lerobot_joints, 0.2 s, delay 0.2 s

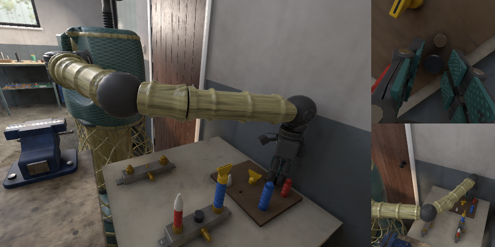R joints 90 3 86 58 92 86 -142, 896 161 46, 1 0 -100, -30 95 0, 33. Torso joints 602. Base. Camera 1009 -400 434, -64 64 -41, 69 72 5
{"j1.pos": 90.0, "j2.pos": 2.9, "j3.pos": 85.6, "j4.pos": 58.3, "j5.pos": 92.0, "j6.pos": 86.1, "j7.pos": -142.4, "grip.pos": 29, "t1.pos": 602.4, "forward.pos": 0.0, "left.pos": 0.0, "turn_left.pos": 0.0}

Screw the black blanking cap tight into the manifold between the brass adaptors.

{"j1.pos": 89.4, "j2.pos": 2.9, "j3.pos": 85.3, "j4.pos": 58.2, "j5.pos": 91.7, "j6.pos": 85.5, "j7.pos": -142.4, "grip.pos": 29, "t1.pos": 602.5, "forward.pos": 0.1, "left.pos": 0.0, "turn_left.pos": 0.0}
